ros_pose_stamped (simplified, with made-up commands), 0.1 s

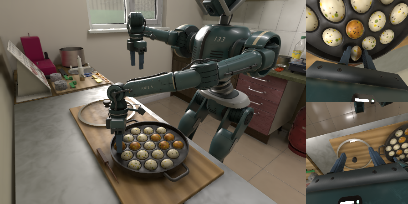R 375 -218 265, 0 0 -100, 0 100 0, 68. L 617 61 51, 11 19 -98, 50 84 22, 35. Base. Camera 828 568 508, -52 -73 -45, -82 57 2
right_pose: {position: {x: 0.3749, y: -0.2176, z: 0.2650}, orientation: {x: 0.000, y: 1.000, z: 0.000, w: 0.000}}
right_gripper: {position: 0.0685}
left_pose: {position: {x: 0.6174, y: 0.0615, z: 0.0510}, orientation: {x: 0.264, y: 0.958, z: 0.107, w: 0.030}}
left_gripper: {position: 0.0348}
base: {forward: 0.0000, left: 0.0000, turn_left: 0.000}

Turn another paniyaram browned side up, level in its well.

right_pose: {position: {x: 0.3750, y: -0.2176, z: 0.2649}, orientation: {x: 0.000, y: 1.000, z: 0.000, w: 0.000}}
left_pose: {position: {x: 0.6107, y: 0.0502, z: 0.0542}, orientation: {x: 0.265, y: 0.962, z: 0.060, w: 0.019}}
base: {forward: 0.0000, left: -0.0001, turn_left: 0.000}
